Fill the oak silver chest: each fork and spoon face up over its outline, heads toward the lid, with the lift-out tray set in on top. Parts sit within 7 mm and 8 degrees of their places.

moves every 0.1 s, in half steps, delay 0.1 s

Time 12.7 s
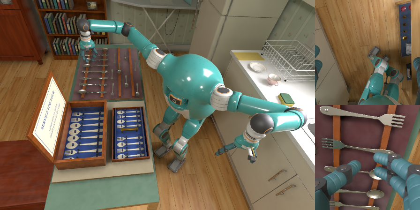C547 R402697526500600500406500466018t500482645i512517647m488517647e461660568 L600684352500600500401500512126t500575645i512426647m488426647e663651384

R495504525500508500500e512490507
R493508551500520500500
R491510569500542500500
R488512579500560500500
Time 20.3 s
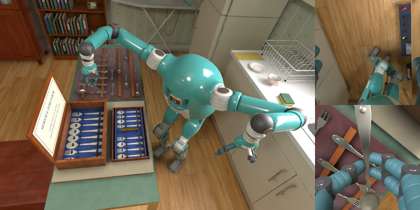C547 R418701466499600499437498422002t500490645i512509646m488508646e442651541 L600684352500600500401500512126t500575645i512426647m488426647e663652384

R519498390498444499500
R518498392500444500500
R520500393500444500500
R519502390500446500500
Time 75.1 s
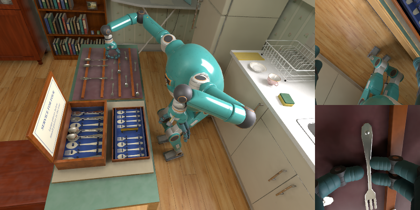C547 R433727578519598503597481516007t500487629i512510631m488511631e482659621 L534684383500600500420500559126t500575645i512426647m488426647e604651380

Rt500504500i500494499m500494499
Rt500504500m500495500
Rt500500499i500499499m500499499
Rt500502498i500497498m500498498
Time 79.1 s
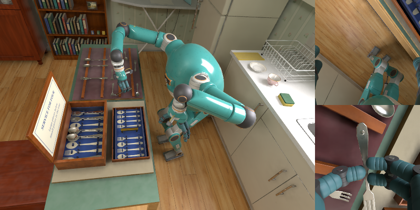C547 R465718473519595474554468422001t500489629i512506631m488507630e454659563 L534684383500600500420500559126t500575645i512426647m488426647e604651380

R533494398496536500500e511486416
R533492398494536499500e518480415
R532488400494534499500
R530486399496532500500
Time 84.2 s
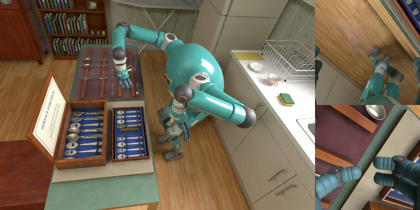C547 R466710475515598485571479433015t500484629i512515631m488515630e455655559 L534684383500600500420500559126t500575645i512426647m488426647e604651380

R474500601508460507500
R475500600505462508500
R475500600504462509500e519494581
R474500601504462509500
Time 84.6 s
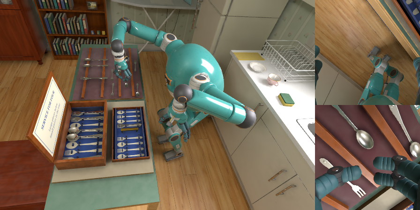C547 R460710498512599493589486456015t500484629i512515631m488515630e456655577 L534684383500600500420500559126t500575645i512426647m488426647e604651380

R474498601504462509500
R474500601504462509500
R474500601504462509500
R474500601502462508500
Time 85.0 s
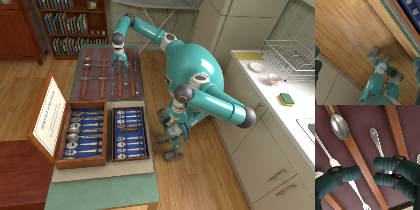C547 R455710518507600498598493479015t500484629i512515631m488515630e463655596 L534684383500600500420500559126t500575645i512426647m488426647e604651380

R476500602500468507500e558492582
R477500598500476507500
R480500581500486504500
R486500559502494501500
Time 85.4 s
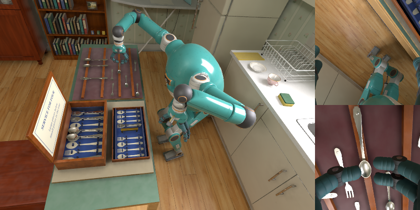C547 R449710543500600500600500507015t500484629i512515631m488515630e475654613 L534684383500600500420500559126t500575645i512426647m488426647e604651380

R491500530
R497500510
R500500500500500500500
hold
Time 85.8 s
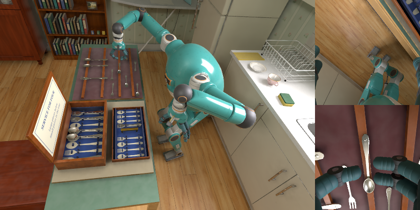C547 R447710551500600500600500509015t500484629i512515631m488515630e480654618 L534684383500600500420500559126t500575645i512426647m488426647e604651380

R499504497t500501500i500499500
R499518486m500499500
R500536477
R502552478500498500500
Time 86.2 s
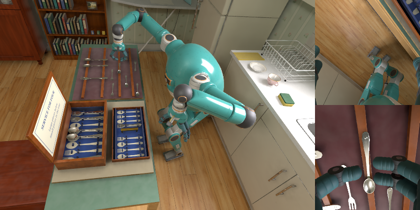C547 R447712549500600500600500509014t500484629i512514631m488515630e479654618 L534684383500600500420500559126t500575645i512426647m488426647e604651380

R501558482
R501548491
R499532497
R500514500
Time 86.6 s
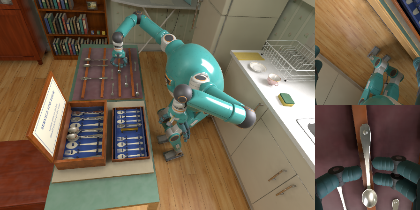C547 R447723546500600500599500510013t500484629i512514631m488514630e476658615 L534684383500600500420500559126t500575645i512426647m488426647e604651380

R500504500
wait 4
Rt500505500i500495500m500495500
hold
Ri500495500m500495500
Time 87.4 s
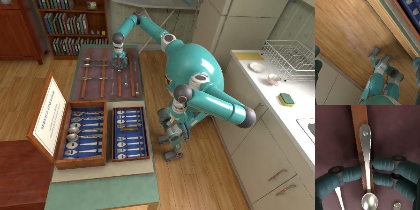C547 R447725546500600500599500510011t500485629i512513631m488513630e475659615 L534684383500600500420500559126t500575645i512426647m488426647e604651380

Rt500504500i500495500m500495500
Ri500495500m500495500
Rt500504500i500495500m500495500
Rt500500499i500498499m500499499
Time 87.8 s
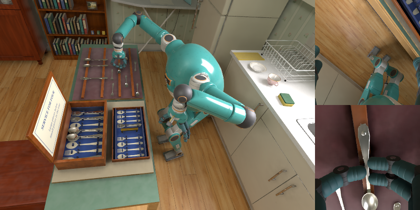C547 R447724546500600500599500510001t500490630i512508631m488508631e475659615 L534684383500600500420500559126t500575645i512426647m488426647e604651380

Rt500503497i500497497m500498498
Rt500505496i500495496m500496497
hold
Rt500506496
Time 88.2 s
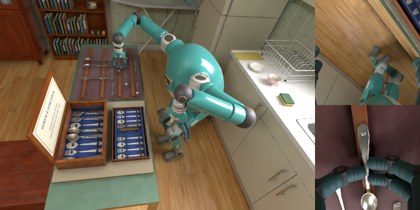C547 R447725546500600500599500510001t500490630i512507631m488507631e475659615 L534684383500600500420500559126t500575645i512426647m488426647e604651380

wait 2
R500484500
R501468494
R509464470500504500500e486486480
R518472443501510503500
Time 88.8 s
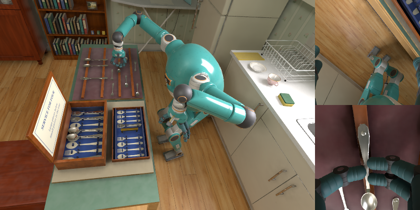C547 R447721546500600500599500510001t500490630i512508631m488507631e476658615 L534684383500600500420500559126t500575645i512426647m488426647e604651380

R525482419501526505500
R530492404500540507500
R531498397499548509500
R534500397501550510500e449494398
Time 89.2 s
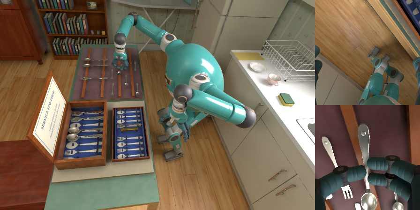C547 R452717529496600501600504492001t500490630i512508631m488507631e466657603 L534684383500600500420500559126t500575645i512426647m488426647e604651380

R532500396503552511500e456488383
R532500396503552511500e464490376
R532500396504552509500e476490369
R532498396504552509500
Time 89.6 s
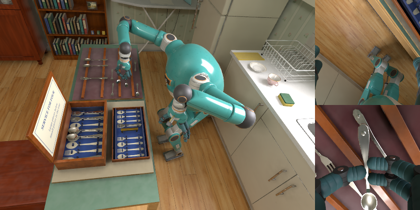C547 R459717506489599505589512455001t500490630i512508631m488507631e456655578 L534684383500600500420500559126t500575645i512426647m488426647e604651380

R531498397507550509500
R530498395507550509500
R530498395508552507500
R532496396508552507500e539496369
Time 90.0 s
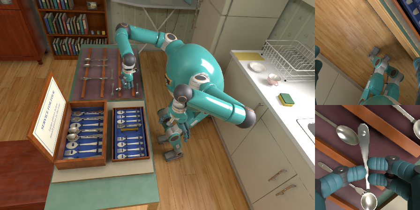C547 R466716483486598515564520426001t500490630i512508631m488507631e456654547 L534684383500600500420500559126t500575645i512426647m488426647e604651380

R530494395508550507500e549496378
R530492395507548504500e559504382
R527492400507544504500e568508389
R525492403507536504500e581512392
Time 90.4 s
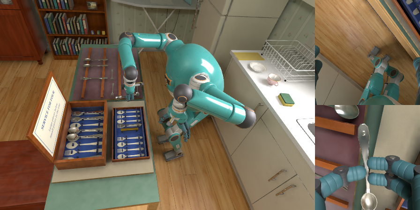C547 R473715460490596526531528409001t500490630i512508631m488507631e467654519 L534684383500600500420500559126t500575645i512426647m488426647e604651380

R523494418503524502500
R520494435
R509494461499502502500
R503498488
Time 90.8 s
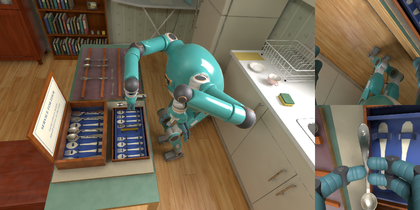C547 R478714443494595531513532406001t500490630i512508631m488507631e483657499 L534684383500600500420500559126t500575645i512426647m488426647e604651380

hold
hold
hold
hold
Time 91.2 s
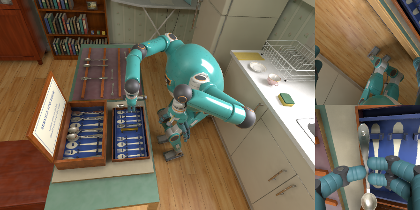C547 R479713441494595531513532406001t500490630i512508631m488507631e485658498 L534684383500600500420500559126t500575645i512426647m488426647e604651380

hold
R499500497
hold
hold
hold
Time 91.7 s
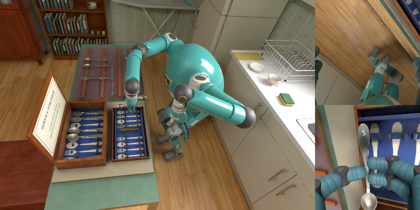C547 R479713441494595531513532406001t500490630i512508631m488507631e486658497 L534684383500600500420500559126t500575645i512426647m488426647e604651380

R496518500
R494534499
R496538500
R498534499
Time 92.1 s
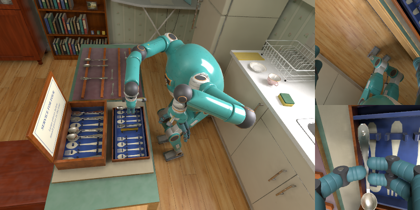C547 R478718440494595531513532406001t500490630i512508631m488507631e485660497 L534684383500600500420500559126t500575645i512426647m488426647e604651380

R500526500499500502500
R500516500
R500508500
hold
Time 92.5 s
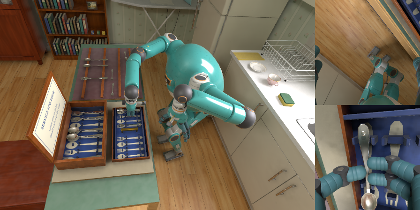C547 R478723440493595531512532406001t500490630i512508631m488507631e484663497 L534684383500600500420500559126t500575645i512426647m488426647e604651380

R500500500
hold
Rt500505497i500496498
Rt500502499i500499499m500499499
Rt500499500i500501500m500501500
Rt500498500i500502500m500502500
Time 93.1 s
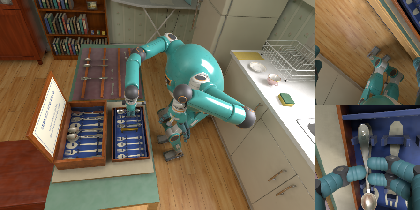C547 R478723440493595531512531406001t500490630i512508631m488507631e484663497 L534684383500600500420500559126t500575645i512426647m488426647e604651380

Rt500496500i500504500m500504500
Rt500494500i500507500m500507500
Rt500496500
hold
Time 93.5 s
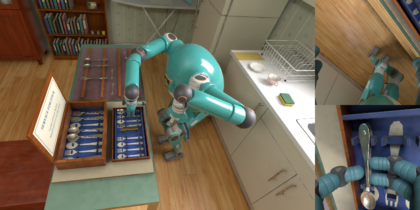C547 R478723440493595531512531406008t500486630i512511631m488511631e484663497 L534684383500600500420500559126t500575645i512426647m488426647e604651380

hold
hold
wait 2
R500496500
R499474497
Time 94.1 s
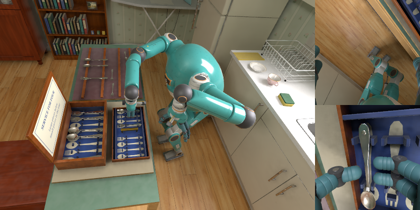C547 R478723440493595531512531406014t500484630i512515631m488515631e484663497 L534684383500600500420500559126t500575645i512426647m488426647e604651380

R500452500
R499446518e486462520
R493452540500496500500e465454542
R488468567498488499500
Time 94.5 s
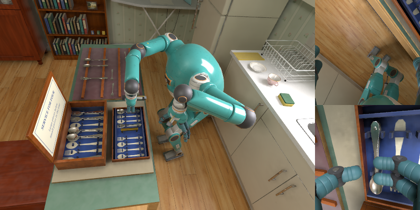C547 R477713443493595530513531406014t500484630i512515631m488515631e484658499 L534684383500600500420500559126t500575645i512426647m488426647e604651380

R487486588497482498500
R484494600495474497500
R484498609495466497500
R483502611495464497500e444486618
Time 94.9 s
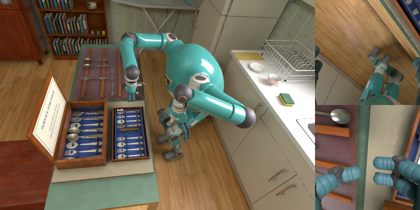C547 R474710462489596526529528408014t500484630i512515631m488515631e468651518 L534684383500600500420500559126t500575645i512426647m488426647e604651380

R483502611496462495500
R484502612497462493500
R483502611494462494500
R483502611494462494500
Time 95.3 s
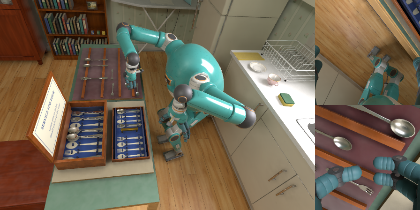C547 R470710487486597517555523419014t500484630i512515631m488515631e458650545 L534684383500600500420500559126t500575645i512426647m488426647e604651380

R484502609497462493500e499500630
R482500608497462493500
R482500608497464493500
R483502611497464493500
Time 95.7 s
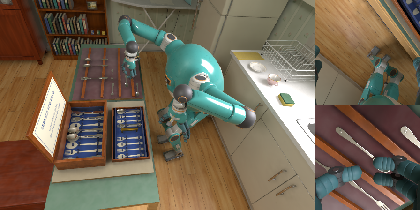C547 R466711510486599509576517438014t500484630i512515631m488515631e457651574 L534684383500600500420500559126t500575645i512426647m488426647e604651380

R483502611497462493500
R482500608499462495500
R480500607500462493500
R479500609500462493500
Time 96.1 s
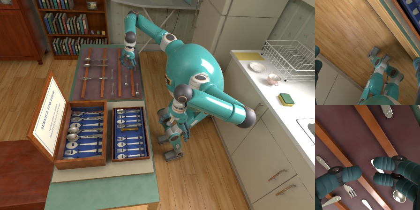C547 R462711535489599503592512462014t500484630i512515631m488515631e468654604 L534684383500600500420500559126t500575645i512426647m488426647e604651380

R481500610500462493500
R482500608500462493500
R480500607500462493500
R479502609500462493500
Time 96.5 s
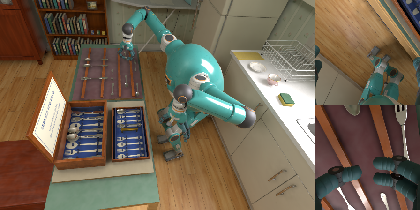C547 R458711559494600500599506489014t500484630i512515631m488515631e490653625 L534684383500600500420500559126t500575645i512426647m488426647e604651380

R482502608501462494500
R482500608501466494500e568496527
R481500605500472496500e558502520
R482502592501482498500
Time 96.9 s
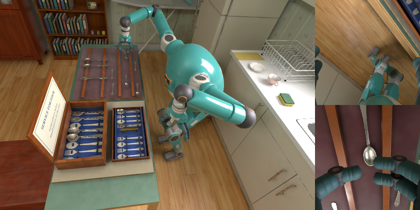C547 R454711583499600499599501515014t500484630i512515631m488515631e508650634 L534684383500600500420500559126t500575645i512426647m488426647e604651380

R488502574503492499500
R492500544
R497500517
hold
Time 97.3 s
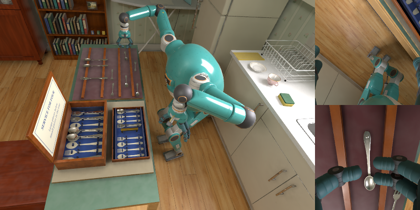C547 R452712596500600499598500520014t500484630i512515631m488515631e516650636 L534684383500600500420500559126t500575645i512426647m488426647e604651380

hold
R503520488501500494500t500502500i500498500m500498500
R504542477504500486500t500503499i500498499m500499499
R503558476505500484500t500505498i500497498m500497499
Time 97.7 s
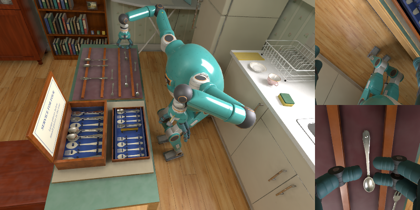C547 R452715595504600500598496521013t500485630i512514631m488514631e514650636 L534684383500600500420500559126t500575645i512426647m488426647e604651380

R500562484504500486500t500501499i500499499m500499499
R502550492501500491500t500502499i500498499m500498499
R501530498t500503499i500496499m500497499
R500512500t500504499m500497499
